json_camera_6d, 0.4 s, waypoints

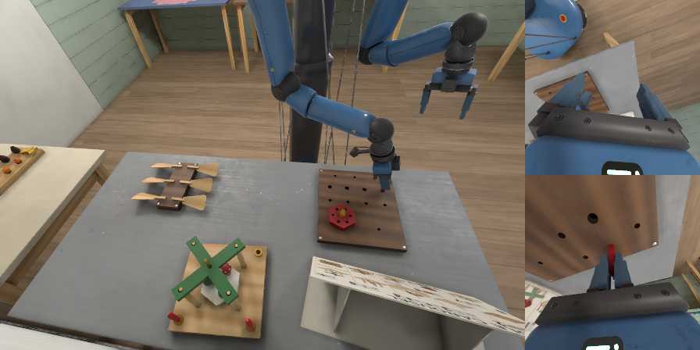R 421 30 830, 39 70 60, 41 -71 57, 13. L 560 -199 757, 17 76 62, 77 29 -57, 94. Base. Camera 721, -8 -65 -76
{"right": {"position": [0.421, 0.030, 0.830], "rotation": [-0.825, -0.025, 0.565, 0.410, -0.714, 0.568], "gripper": 0.013}, "left": {"position": [0.560, -0.199, 0.757], "rotation": [0.620, -0.575, 0.534, 0.766, 0.295, -0.571], "gripper": 0.094}, "base": [0.000, 0.000, 0.000]}

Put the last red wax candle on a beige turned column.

{"right": {"position": [0.394, 0.016, 0.809], "rotation": [-0.791, -0.079, 0.607, 0.484, -0.689, 0.540], "gripper": 0.000}, "left": {"position": [0.560, -0.199, 0.757], "rotation": [0.620, -0.575, 0.534, 0.766, 0.295, -0.571], "gripper": 0.094}, "base": [0.000, 0.000, 0.000]}
